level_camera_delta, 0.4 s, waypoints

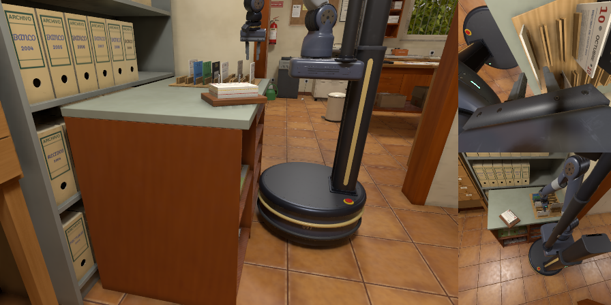R 112 48 1319, 4 98 20, -98 0 20, 36. Base. Camera 968, 1 38 93, 100 -1 0

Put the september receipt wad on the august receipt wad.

R499502500500500500490 B500500500
